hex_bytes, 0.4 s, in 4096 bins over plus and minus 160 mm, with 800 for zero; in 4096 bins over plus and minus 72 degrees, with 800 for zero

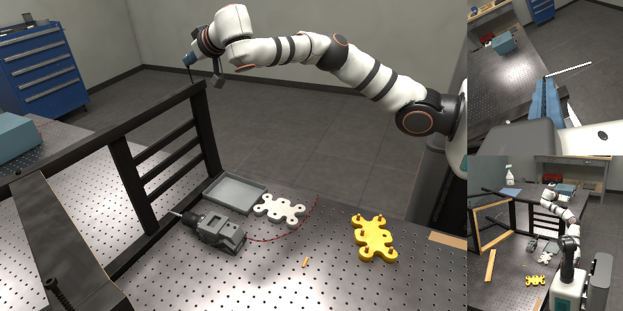R -137 235 790, -60 48 64, 73 -2 69, 3. Camera 627, -5 56 82, 100 10 0

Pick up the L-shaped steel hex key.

8067FC8057D87D580FFFF
